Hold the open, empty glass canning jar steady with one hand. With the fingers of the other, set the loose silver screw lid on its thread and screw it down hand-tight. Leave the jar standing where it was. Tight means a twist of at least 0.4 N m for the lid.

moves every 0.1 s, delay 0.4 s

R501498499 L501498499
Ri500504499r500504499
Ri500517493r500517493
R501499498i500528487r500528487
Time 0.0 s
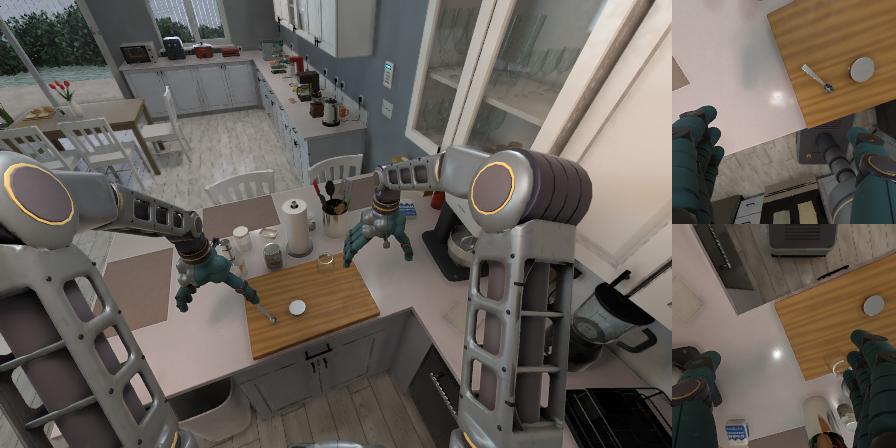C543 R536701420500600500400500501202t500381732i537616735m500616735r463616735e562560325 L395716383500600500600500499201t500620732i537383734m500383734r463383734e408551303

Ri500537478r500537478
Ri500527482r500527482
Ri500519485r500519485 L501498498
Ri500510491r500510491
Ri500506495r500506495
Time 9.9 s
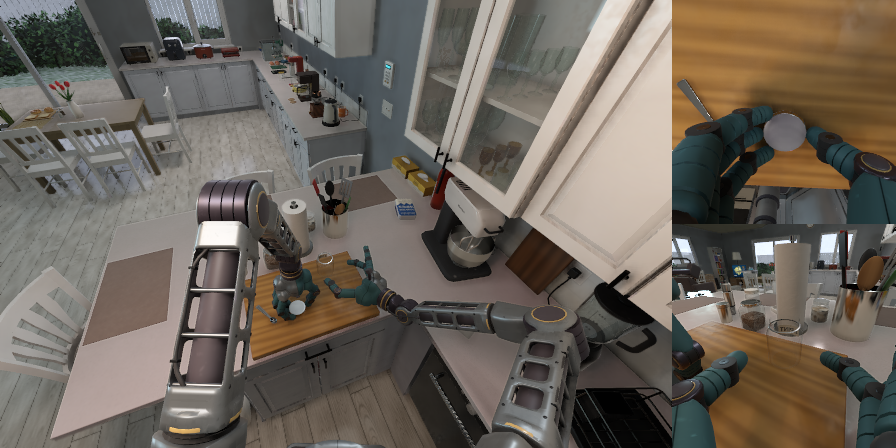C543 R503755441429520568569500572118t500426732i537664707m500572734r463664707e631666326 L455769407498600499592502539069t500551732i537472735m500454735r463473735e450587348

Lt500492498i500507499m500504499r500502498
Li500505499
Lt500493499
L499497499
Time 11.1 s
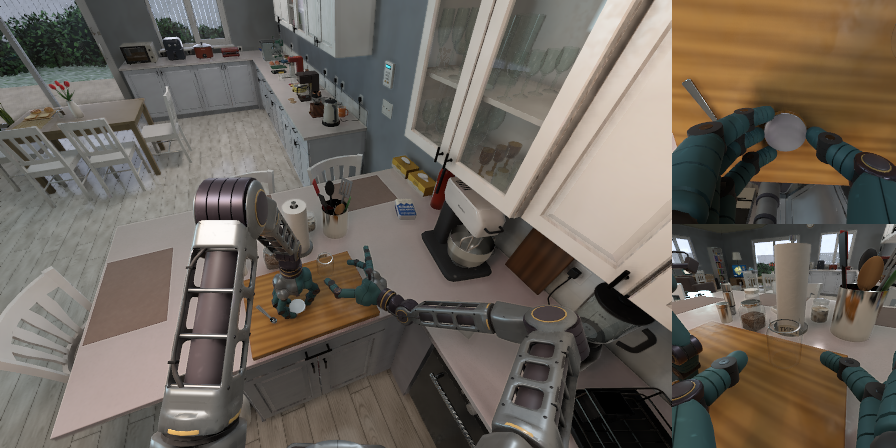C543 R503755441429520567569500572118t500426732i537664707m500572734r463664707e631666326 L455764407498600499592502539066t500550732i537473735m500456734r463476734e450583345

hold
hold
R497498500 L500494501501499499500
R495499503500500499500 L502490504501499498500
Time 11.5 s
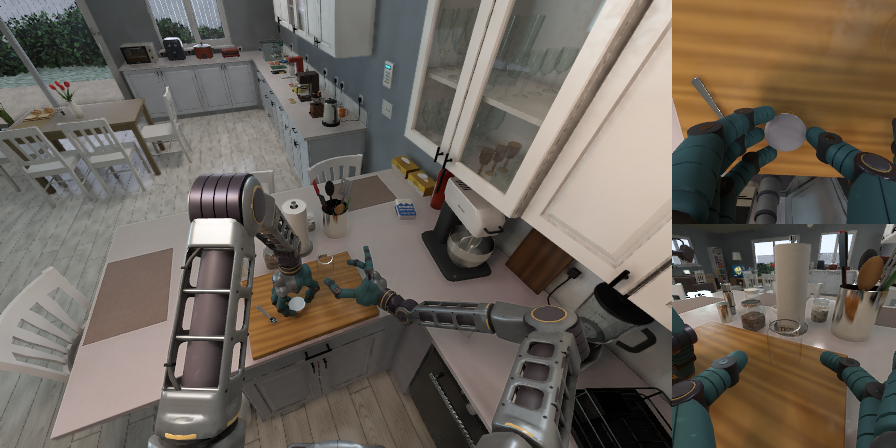C543 R503755441429520568569500572118t500426732i537664707m500572734r463664707e631666326 L455762407498600499592502539066t500550732i537473735m500456734r463476734e450582345

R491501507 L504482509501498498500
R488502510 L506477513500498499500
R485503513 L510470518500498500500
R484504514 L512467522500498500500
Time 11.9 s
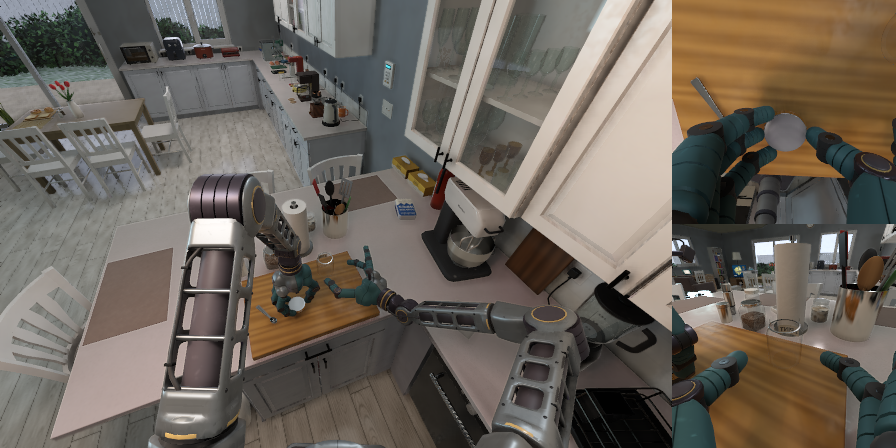C543 R502755441429521567569500572118t500426732i537664707m500572734r463664707e630666327 L455760408500600500592500540066t500550732i537473735m500456734r463476734e449581344

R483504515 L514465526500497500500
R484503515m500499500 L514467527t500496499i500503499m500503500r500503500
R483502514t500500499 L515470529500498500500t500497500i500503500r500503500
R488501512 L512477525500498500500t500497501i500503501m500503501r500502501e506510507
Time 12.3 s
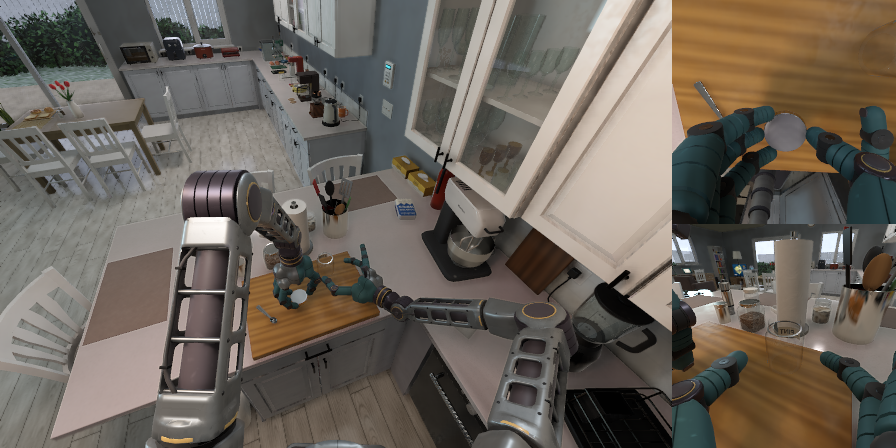C543 R497757446429521567569500573118t500426732i537664707m500572734r463664707e625669332 L459751414500600500591499542064t500549732i537474734m500456734r463476734e450577341

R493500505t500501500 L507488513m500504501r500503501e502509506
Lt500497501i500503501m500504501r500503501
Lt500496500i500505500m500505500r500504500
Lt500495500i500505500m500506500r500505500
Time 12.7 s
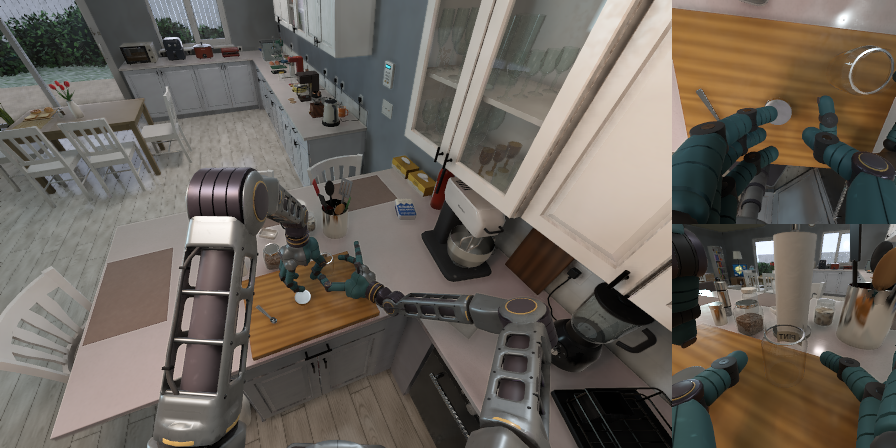C543 R490759453429521567568500573117t500426732i537664707m500571734r463664707e618671336 L465737426500600500589500546054t500543731i537479734m500460734r463480734e454577341

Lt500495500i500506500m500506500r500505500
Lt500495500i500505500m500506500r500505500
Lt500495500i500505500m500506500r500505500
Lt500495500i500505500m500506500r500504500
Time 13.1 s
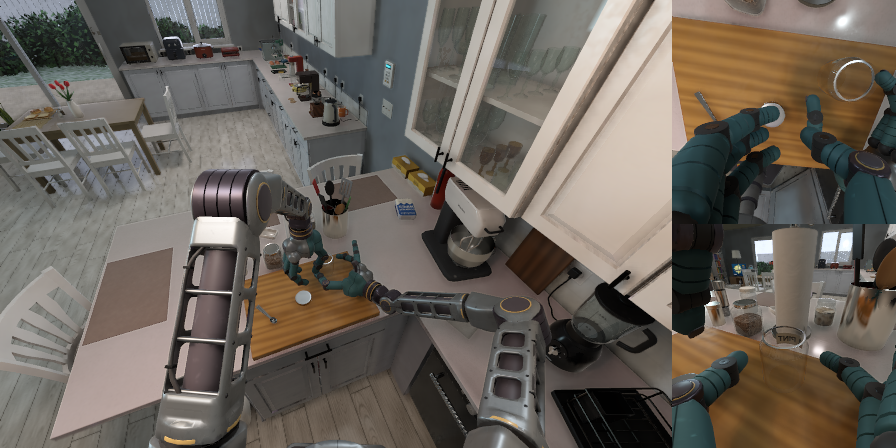C543 R490759453429521567569500572116t500427732i537664707m500571734r463664707e618671336 L466737427500600500589500546045t500539732i537484735m500466735r463484734e454577342

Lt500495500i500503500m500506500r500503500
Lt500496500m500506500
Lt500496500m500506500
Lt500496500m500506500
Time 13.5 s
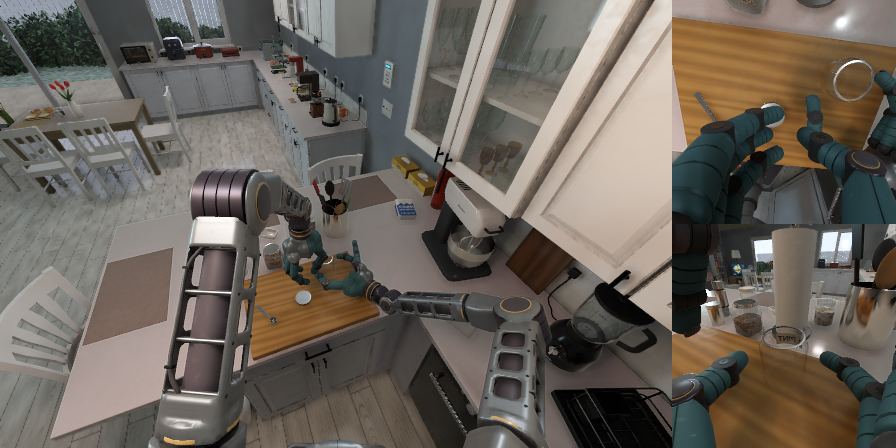C543 R490759453429521567569500572116t500427732i537664707m500571734r463664707e618671336 L466737427500600500589500546034t500534732i537489735m500472735r463489735e454577341

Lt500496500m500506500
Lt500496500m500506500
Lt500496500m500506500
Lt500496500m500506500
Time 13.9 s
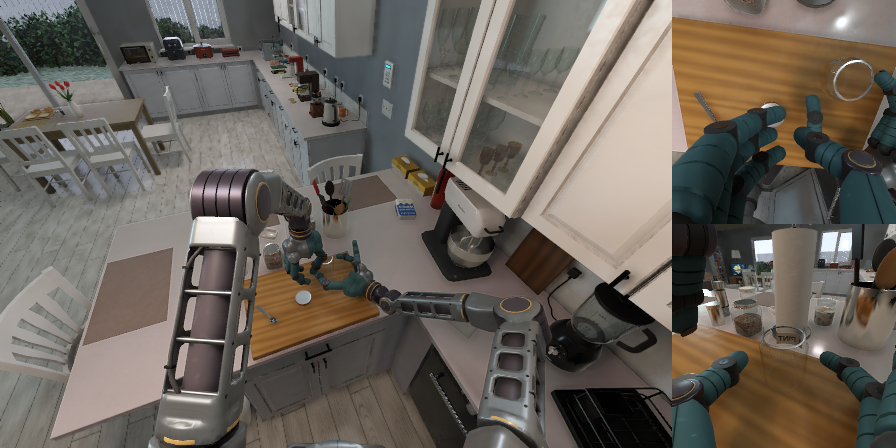C543 R490759453429521567569500572116t500427732i537664707m500571734r463664707e618671336 L466737427500600500589500546022t500529732i537491735m500479735r463491735e454577342

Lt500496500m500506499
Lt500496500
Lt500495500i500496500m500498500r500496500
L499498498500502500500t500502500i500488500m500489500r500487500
